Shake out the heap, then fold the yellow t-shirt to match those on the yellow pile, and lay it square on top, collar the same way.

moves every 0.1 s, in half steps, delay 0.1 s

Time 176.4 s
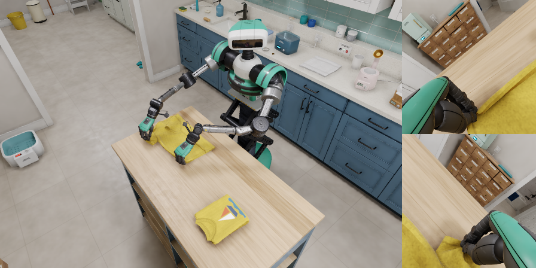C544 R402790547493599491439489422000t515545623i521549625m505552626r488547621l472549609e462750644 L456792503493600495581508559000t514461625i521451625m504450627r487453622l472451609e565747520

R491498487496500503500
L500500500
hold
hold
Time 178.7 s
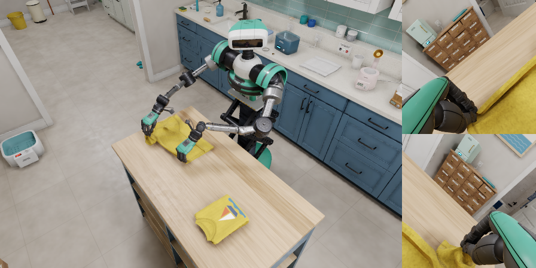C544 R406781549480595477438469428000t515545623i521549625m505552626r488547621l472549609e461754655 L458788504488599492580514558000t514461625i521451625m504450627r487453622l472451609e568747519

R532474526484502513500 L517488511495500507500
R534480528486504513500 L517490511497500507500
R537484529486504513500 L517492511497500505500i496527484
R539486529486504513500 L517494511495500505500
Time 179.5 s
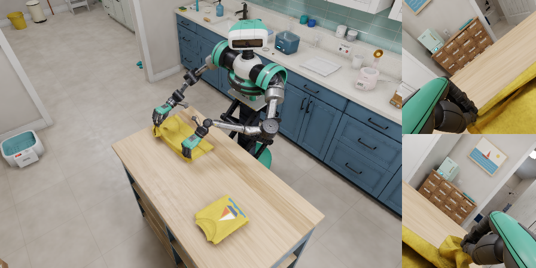C544 R420773561461583460442444441000t514545623i521549625m505552626r488547621l472549609e467765676 L464785509480597486579524557000t513461625i522452625m504450627r487453622l472451609e577749517

R541508530487506515500 L517504513493500507500
R541514528487506515500 L517508513493500506500
R543520528487506515500 L517510513495500507500
R542524526487504515500 L517512513495500507500
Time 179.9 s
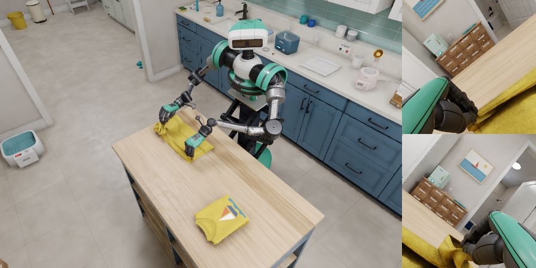C544 R428775567451574454446433449000t514545623i521549625m505552626r488547621l472549609e474771684 L467786511476595482577531556000t513461625i522452625m504450627r487453622l472451609e582750517

R540526526487506515500e552530532 L518512510495500507500
R536530525486504513500 L517512511495500507500
R533534522488504513500 L513512512495500507500e516504499
R526534517492504510500 L510514510495500505500
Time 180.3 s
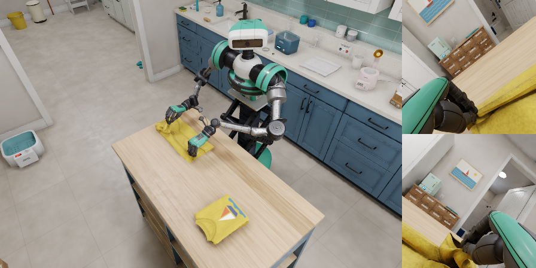C544 R435780572442564449452423458000t514545623i521549625m505552626r488547621l472549609e485777691 L470789514470593479576536554000t513461624i522453625m504450627r487453622l472451609e587752517

R521530514494504509500 L507510507497500505500
R515522511495502507500 L505508505
R512518508495500505500 L505506503498500502500
hold
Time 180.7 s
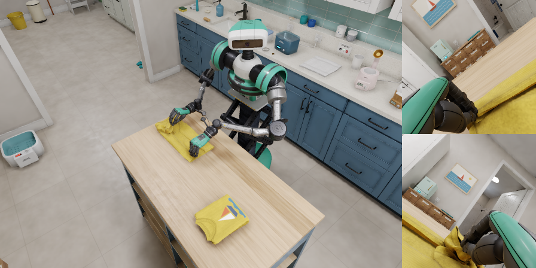C544 R439786575438558448456419462000t514545623i521549625m505552626r488547621l472549609e493781694 L472791515468592477574540554000t513460624i521454624m504449627r487453622l472451609e589753517

R502504502
hold
L500500500
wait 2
R502498502 L503500504498500502500
R505500503 L507500505495500505500
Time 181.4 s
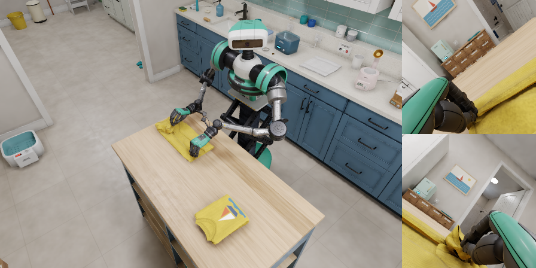C544 R440787575437557447456418463000t514545623i521549625m505552626r488547621l472549609e494781695 L472791515467591477574540553000t513460624i521454624m504449627r487453622l472451609e589753518

R507502505 L509500506493500507500
R507502505 L512502508495500507500
L507502507497500507500
R502500502
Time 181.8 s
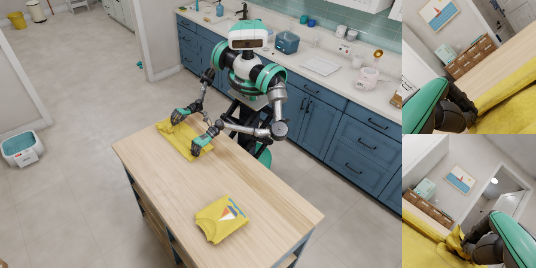C544 R441787576437557447456418463000t514545623i521549625m505552626r488547621l472549609e495781695 L474791517463589473572546552000t513460624i521454624m504449627r487453622l472451609e592755518

hold
hold
hold
Rt507541473i496475486m500486492r500501500 Lt509454471i496524486m502517490
Rt505527485i498486492m499493495r499506501l499505500 Lt506468484i498512494m501508494r500495500l499495500
